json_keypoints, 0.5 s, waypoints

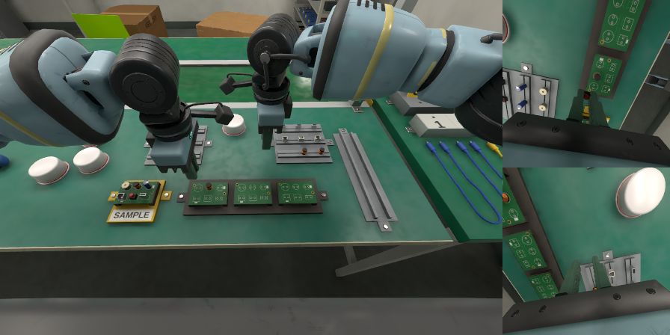R 555 -37 65, -1 0 -100, 100 1 -1, 23. L 459 126 71, 1 0 -100, -100 -1 -1, 11. Base. Head 0 54. Camera 231 0 399, 58 0 -81, 0 -100 0
{"right": {"points": [555.4, -36.5, 184.8, 533.1, -36.9, 65.0, 576.3, -36.3, 64.7]}, "left": {"points": [457.7, 125.9, 191.0, 443.1, 126.1, 70.9, 474.2, 126.5, 71.1]}, "base": [0.0, 0.0, 0.000], "head": [-0.001, 0.948]}

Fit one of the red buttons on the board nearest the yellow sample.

{"right": {"points": [602.2, -93.1, 162.4, 579.8, -93.7, 42.5, 623.0, -93.1, 42.2]}, "left": {"points": [415.5, 97.1, 172.7, 401.5, 97.1, 52.7, 429.8, 97.4, 52.7]}}
